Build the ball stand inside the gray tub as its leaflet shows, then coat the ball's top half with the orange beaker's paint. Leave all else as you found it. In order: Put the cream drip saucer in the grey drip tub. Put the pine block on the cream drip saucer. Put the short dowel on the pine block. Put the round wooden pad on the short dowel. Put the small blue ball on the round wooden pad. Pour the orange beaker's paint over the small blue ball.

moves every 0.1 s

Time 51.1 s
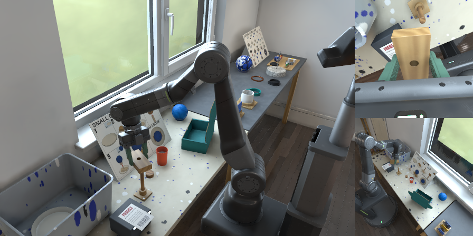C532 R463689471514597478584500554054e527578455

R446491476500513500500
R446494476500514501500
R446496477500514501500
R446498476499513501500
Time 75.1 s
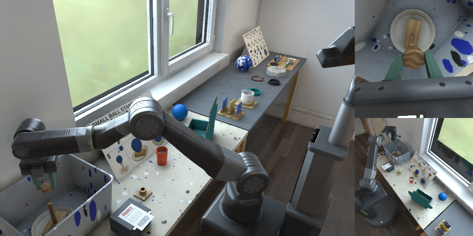C532 R387694438500600501599500517039e479616434

hold
hold
hold
hold
hold
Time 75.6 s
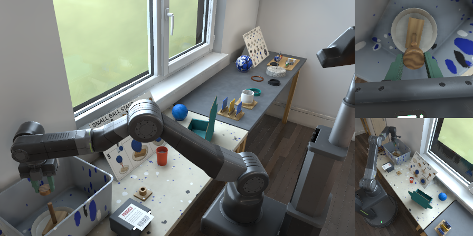C532 R387695437500600500599500517039e478617434

hold
R502499501
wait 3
R501509501
R501519502
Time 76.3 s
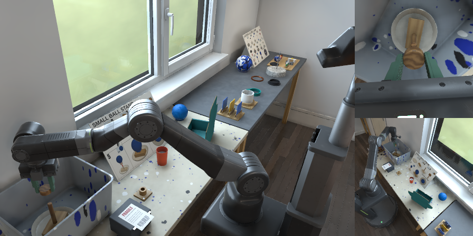C532 R387696438500600500599500517039e478617434

R500524502
R501523501
R501520500
R501516500
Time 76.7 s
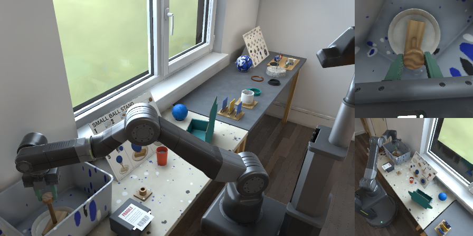C532 R387707438500600500599500517039e476621434

R502512500
R502510500
R501510500
R501509500
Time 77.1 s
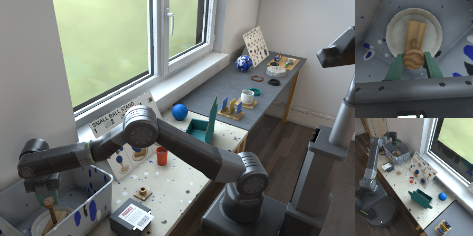C532 R387712438500600500599500517039e475622434

R501505500
hold
hold
R501500501500500500521
R502499501
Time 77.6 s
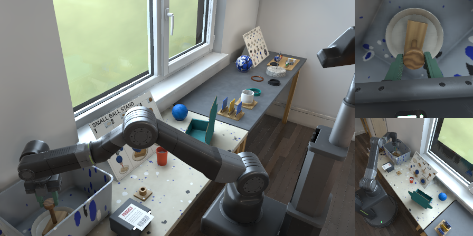C532 R387713438500600500599500517039e474623434

hold
R501498500
R501498500
hold
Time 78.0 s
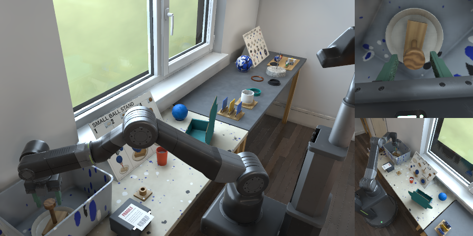C532 R387713438500600500599500517060e474623434

hold
hold
hold
hold
R501482500
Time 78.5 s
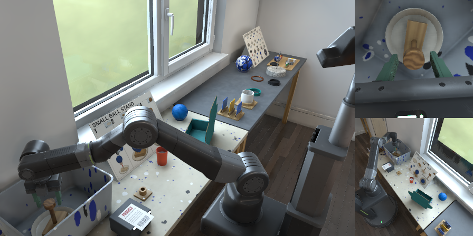C532 R387713438500600500599500517060e474623434

R502464502500500500503
R508452511
R515449521501500500504
R522454532502499500500
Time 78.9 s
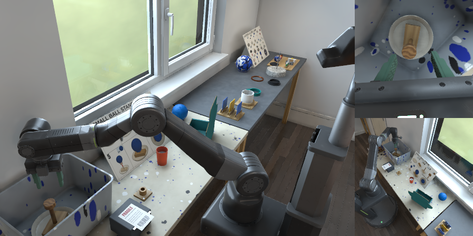C532 R391692444499600501598500517064e480614437

R529464541503499500500
R535473545
R538479546502500500505
R540484546503499500500
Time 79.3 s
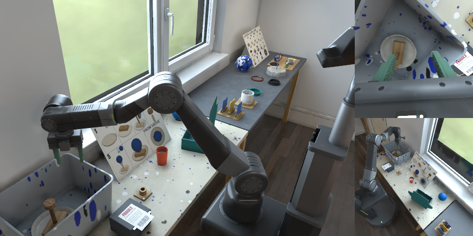C532 R404682462499600504598500518069e493599445

R542487545503499501500
R544489545503500501500
R545491544503500500505
R544493544503499500500
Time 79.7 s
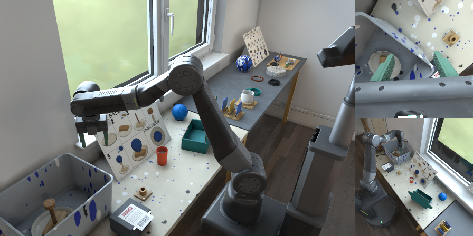C532 R425677484498600509598501519074e508588452

R544495544503499500503
R545496545503500500500
R544497545503500500503
R543497546503499500500
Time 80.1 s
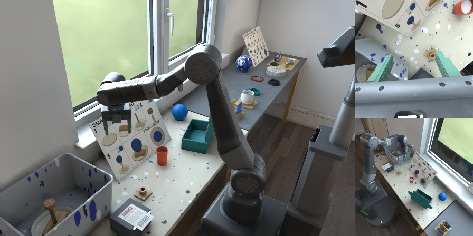C532 R444676504497599513598500520080e520581458

R541498547504499500503
R539499549504500501500
R538499550504500501503
R536499551504499500500
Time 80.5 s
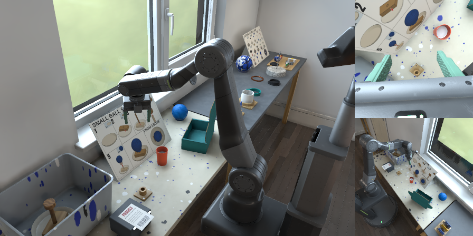C532 R461676526496598518598501521086e529579464

R533499552503499500503
R530500554503500500500
R528500556504500501503
R525501557504499501500
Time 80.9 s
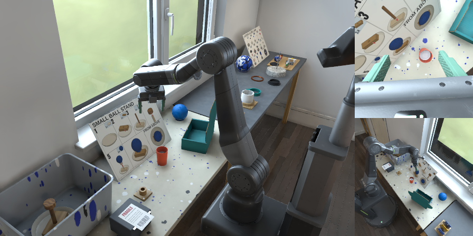C532 R474676551494597522597501522092e532579473

R523501557504499500503
R521502558504500500500
R520503559503500501503
R518505559503499501500
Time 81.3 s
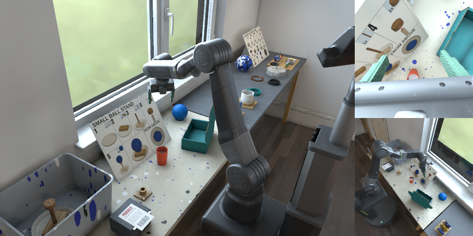C532 R483677577493596526597501523098e530584486

R517505559504499501500
R517506558504500500500
R517508558504500500505
R517510558503499501500
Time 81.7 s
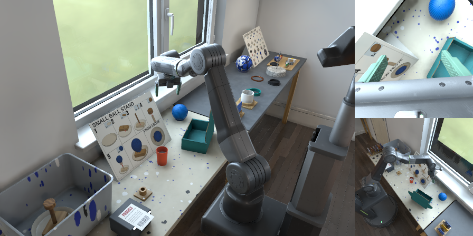C532 R490681604492595531597500524103e528594502

R518512557503499501500
R520515556503500501500
R520518554503500501504
R521523551503499501500
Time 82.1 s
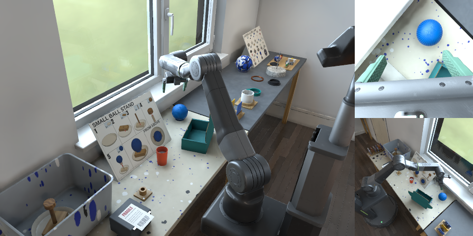C532 R499689629491594534597501525107e529609520

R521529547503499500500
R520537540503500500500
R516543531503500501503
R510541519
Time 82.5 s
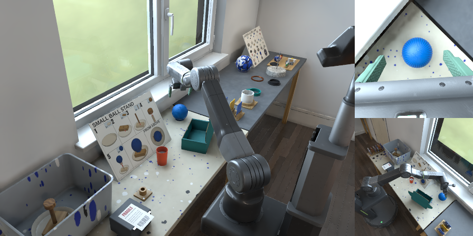C532 R507706645490593536597501526110e531626535

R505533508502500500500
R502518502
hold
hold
